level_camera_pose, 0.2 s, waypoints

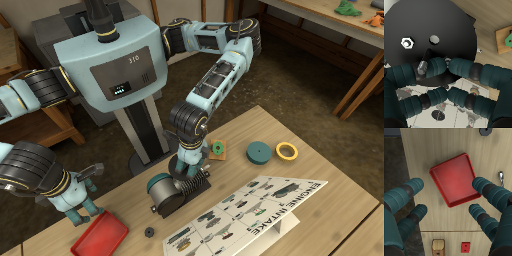R -309 507 151, 1 100 0, 55 0 -84, 54, tips 18 -35 131, 19 35 131, -19 34 131, -19 -35 131. L -30 543 271, 0 100 0, 49 0 87, 1, tips 19 8 110, 19 -9 110, -19 -7 109, -19 7 109. Base. Camera 723, -5 79 61, 100 7 0
R423627288501600500555500416054t500500500i500500500m500500500r500500500 L492636318500600500549500587001t500500500i500500500m500500500r500500500 B500500500

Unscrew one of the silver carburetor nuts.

L493636319500600500520500598000t500497497i500505496m500504497r500497497
